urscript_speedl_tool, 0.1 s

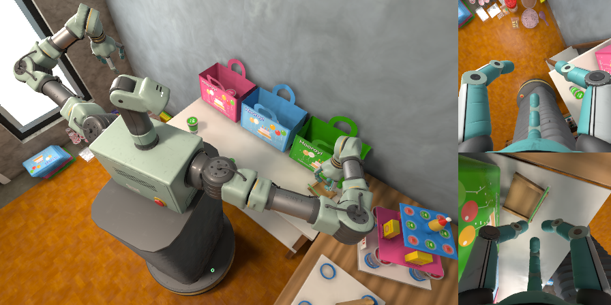R 395 906 476, 0 100 -1, -83 0 -55, 25, tips 0 -20 146, 18 11 145, -18 10 145. L -508 659 935, -6 95 30, 65 -19 74, 71, tips 0 44 146, 38 -22 147, -38 -22 146. Base. Camera 1033, 0 82 57, 100 0 0

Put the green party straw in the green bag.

speedl(in_tool([0.005, 0.007, 0.085, 0.00, 0.00, 0.00]), a=5) # right
rq_move(211) # right
set_thumb([0.000, 0.000, 0.000]) # right
set_index([0.000, -0.001, 0.010]) # right
set_middle([0.000, -0.001, 0.010]) # right
speedl(in_tool([0.000, 0.000, 0.000, 0.00, 0.00, 0.00]), a=5) # left
rq_move(127) # left
set_thumb([0.000, 0.000, 0.000]) # left
set_index([0.000, 0.000, 0.000]) # left
set_middle([0.000, 0.000, 0.000]) # left
set_base([0.000, 0.000, 0.00])
